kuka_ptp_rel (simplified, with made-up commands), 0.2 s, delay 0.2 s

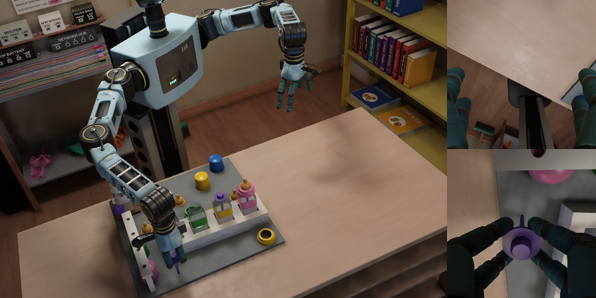R joints 84 62 -87 54 -91 87 23, 522 -536 90, 0 0 -100, -86 51 0, 13, tips 19 -15 130, 19 14 130, -19 15 131, -19 -14 131. L joints 106 21 -91 71 -78 100 -39, 539 91 254, 0 0 -100, 0 -100 0, 112, tips 19 66 131, 19 -66 131, -19 -66 131, -19 66 131. Torso joints 677. Base. Camera 1183 -988 1107, -52 56 -64, 79 60 -11

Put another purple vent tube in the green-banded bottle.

R: PTP_REL {A1 3.10, A2 2.06, A3 1.14, A4 7.26, A5 -0.42, A6 4.36, A7 5.17}
R: GRIP(0.0)
R: SET_index({index_x 0.0, index_y 1.1, index_z 0.0})
